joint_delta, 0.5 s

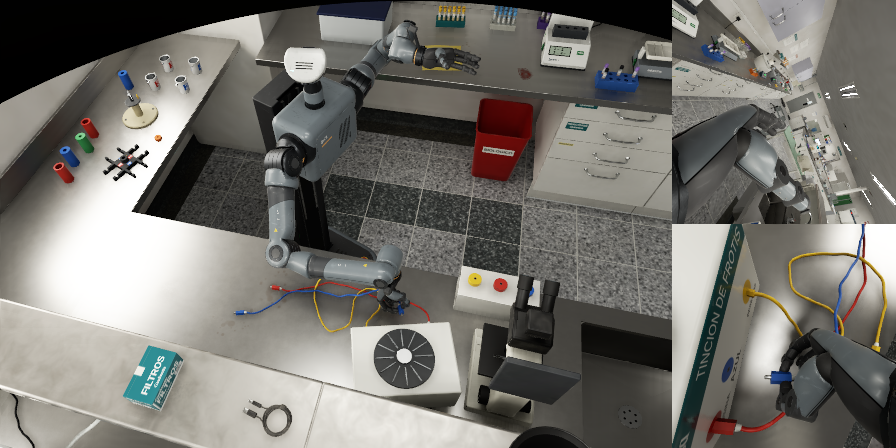R joints 28 52 -15 90 -132 96 4, 601 -326 80, 71 5 -70, -67 -25 -70, 2, tips 14 32 107, 25 55 109, 6 45 63, -14 43 56. L joints -27 70 78 144 -116 63 -32, 415 313 543, 88 -45 17, -48 -85 24, 96, tips 17 13 122, 29 -106 123, 6 -107 125, -18 -107 121. Torso joints 743. Base. Camera 888 -935 1520, -38 44 -82, 81 58 -7

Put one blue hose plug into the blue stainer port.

R520479482467475491522498t504510497i499491496m500500500r500499500 L500499499500500498499500 B500500500
